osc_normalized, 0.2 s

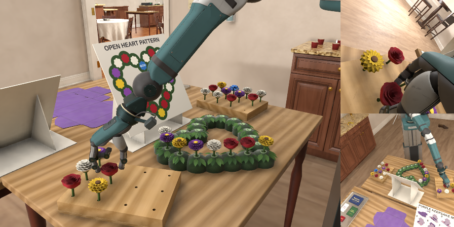R 719 235 88, 0 0 -100, 95 32 0, 29, tips 15 15 124, 15 76 126, 6 43 74. Camera 490 875 506, 9 -92 -38, -100 -9 -1

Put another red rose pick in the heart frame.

[0.000, 0.000, 0.000, 0.000, 0.000, 0.000, 0.48, 0.003, 0.001, 0.000, 0.000, -0.013, 0.000, 0.000, 0.000, 0.000]
